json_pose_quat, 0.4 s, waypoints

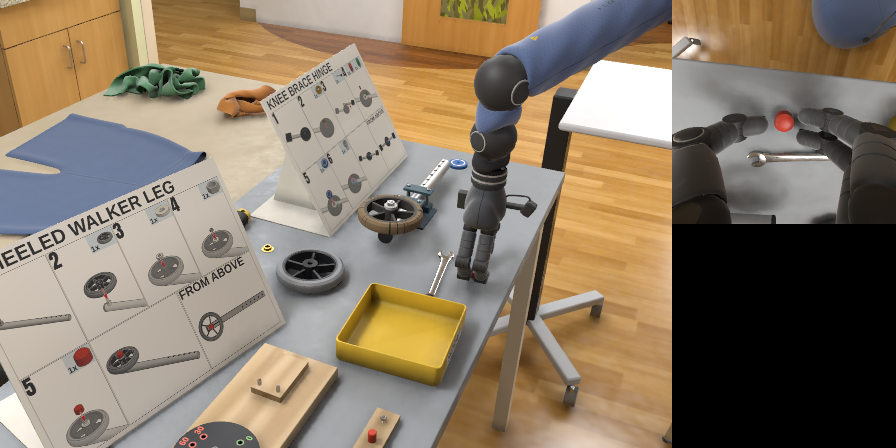R 609 -276 836, -2 0 -100, -27 96 1, 34, tips 0 -31 159, 15 25 160, -15 27 161. Base. Camera 116 740 1585, 55 -66 -51, -77 -64 1
{"arm": {"position": [0.609, -0.276, 0.836], "rotation": [0.009, 0.138, -0.990, -0.002], "gripper": 0.034, "thumb": [0.000, -0.031, 0.159], "index": [0.015, 0.025, 0.160], "middle": [-0.015, 0.027, 0.161]}, "base": [0.000, 0.000, 0.000]}

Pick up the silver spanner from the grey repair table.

{"arm": {"position": [0.614, -0.272, 0.929], "rotation": [0.007, -0.080, -0.997, 0.000], "gripper": 0.045, "thumb": [0.000, -0.035, 0.159], "index": [0.015, 0.033, 0.160], "middle": [-0.015, 0.032, 0.160]}}
